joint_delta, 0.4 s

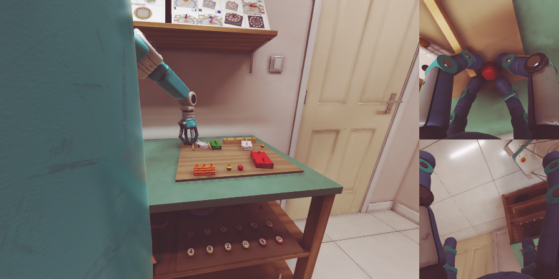R joints 20 146 6 99 -30 102 106, 273 -390 1247, 0 0 -100, 0 100 0, 126, tips 0 -73 123, 72 0 123, 0 72 123, -72 0 123. L joints 74 85 -117 49 135 -62 -34, 384 729 825, 0 -1 -100, -100 -3 0, 26, tips 0 20 123, 18 0 123, 0 -19 123, -20 0 123. Torso joints 397. Base. Head 60 16. Camera 124 80 1036, 49 83 -27, 86 -51 0

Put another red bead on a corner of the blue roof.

R499501501499500500500500r500500500 L499498500502499502503489t500495500i497500501m500505500r505500500 B500500500 E500500
